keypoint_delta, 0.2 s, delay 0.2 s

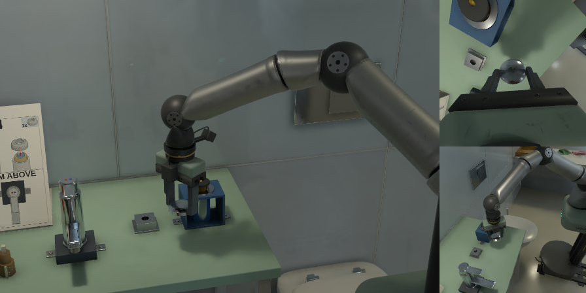R -89 786 1345, 0 100 0, 76 0 -65, 58. Camera 898, 0 43 90, 100 0 0

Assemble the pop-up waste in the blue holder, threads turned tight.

R522469563492500458508500542
